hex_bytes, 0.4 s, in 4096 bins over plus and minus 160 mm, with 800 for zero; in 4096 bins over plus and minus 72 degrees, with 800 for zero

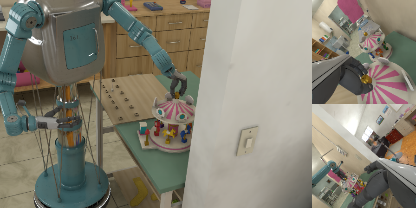R -308 841 1348, 66 -6 75, 76 2 -66, 96, tips 15 -12 123, 21 106 124, 4 106 125. L 158 829 1549, 0 100 0, -76 0 -66, 31, tips 15 -24 125, 21 -70 125, 4 -69 125. Base. Camera 1084, 4 50 87, 100 -7 0

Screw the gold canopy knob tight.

8008008008008008000008008008008008008008008008007F57F67FF7F87F67FDEA47FB7D08017F885A801800864801800800800
